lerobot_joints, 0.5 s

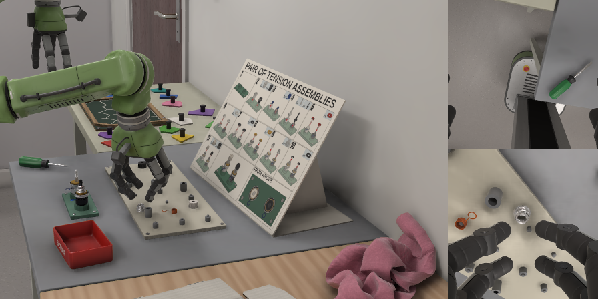R joints 10 -3 26 80 153 119 -14, 505 -219 47, 14 20 -97, -83 56 0, 21, tips 18 -18 147, 18 19 147, -18 18 146, -18 -18 146. L joints 0 -51 88 80 110 159 -148, 369 198 201, -1 0 -100, 20 -98 0, 126, tips 18 74 147, 18 -74 147, -18 -74 147, -18 74 147. Torso joints 802. Base. Camera 261 -1535 587, 28 90 -32, 96 -29 2
{"right_j1.pos": 10.4, "right_j2.pos": -3.2, "right_j3.pos": 26.4, "right_j4.pos": 79.5, "right_j5.pos": 152.6, "right_j6.pos": 119.0, "right_j7.pos": -14.3, "right_grip.pos": 17, "right_thumb_x.pos": 18.3, "right_thumb_y.pos": -18.2, "right_thumb_z.pos": 146.6, "right_index_x.pos": 18.4, "right_index_y.pos": 18.7, "right_index_z.pos": 146.7, "right_middle_x.pos": -18.4, "right_middle_y.pos": 18.5, "right_middle_z.pos": 146.3, "right_ring_x.pos": -18.4, "right_ring_y.pos": -18.2, "right_ring_z.pos": 146.3, "left_j1.pos": 0.0, "left_j2.pos": -51.0, "left_j3.pos": 88.0, "left_j4.pos": 79.5, "left_j5.pos": 110.3, "left_j6.pos": 158.9, "left_j7.pos": -147.9, "left_grip.pos": 100, "left_thumb_x.pos": 18.4, "left_thumb_y.pos": 74.0, "left_thumb_z.pos": 146.6, "left_index_x.pos": 18.4, "left_index_y.pos": -74.1, "left_index_z.pos": 146.5, "left_middle_x.pos": -18.4, "left_middle_y.pos": -74.1, "left_middle_z.pos": 146.5, "left_ring_x.pos": -18.4, "left_ring_y.pos": 74.1, "left_ring_z.pos": 146.5, "t1.pos": 801.5, "forward.pos": 0.0, "left.pos": 0.0, "turn_left.pos": 0.0}

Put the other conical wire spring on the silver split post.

{"right_j1.pos": 10.4, "right_j2.pos": -2.4, "right_j3.pos": 24.4, "right_j4.pos": 78.2, "right_j5.pos": 154.6, "right_j6.pos": 115.4, "right_j7.pos": -12.9, "right_grip.pos": 17, "right_thumb_x.pos": 18.3, "right_thumb_y.pos": -18.3, "right_thumb_z.pos": 146.6, "right_index_x.pos": 18.4, "right_index_y.pos": 18.6, "right_index_z.pos": 146.7, "right_middle_x.pos": -18.4, "right_middle_y.pos": 18.0, "right_middle_z.pos": 146.2, "right_ring_x.pos": -18.4, "right_ring_y.pos": -18.3, "right_ring_z.pos": 146.3, "left_j1.pos": 0.0, "left_j2.pos": -51.0, "left_j3.pos": 88.0, "left_j4.pos": 79.5, "left_j5.pos": 110.3, "left_j6.pos": 158.9, "left_j7.pos": -147.9, "left_grip.pos": 100, "left_thumb_x.pos": 18.4, "left_thumb_y.pos": 74.0, "left_thumb_z.pos": 146.6, "left_index_x.pos": 18.4, "left_index_y.pos": -74.1, "left_index_z.pos": 146.5, "left_middle_x.pos": -18.4, "left_middle_y.pos": -74.1, "left_middle_z.pos": 146.5, "left_ring_x.pos": -18.4, "left_ring_y.pos": 74.1, "left_ring_z.pos": 146.5, "t1.pos": 801.5, "forward.pos": -0.1, "left.pos": -0.1, "turn_left.pos": 0.0}
